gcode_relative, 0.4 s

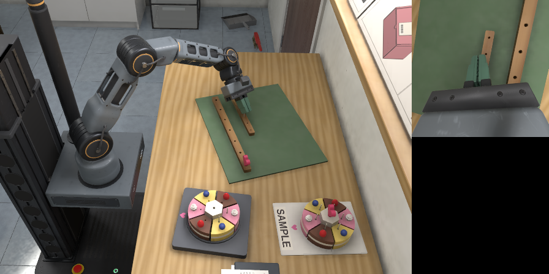R 564 171 58, 42 -57 -71, -81 -59 0, 1. Base. Camera 467 -886 1002, -3 70 -72, 100 4 0

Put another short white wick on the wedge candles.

G91 G1 X-2.3 Y-12.1 Z25.9 A-0.1 B0.0 C-1.4 S0.0
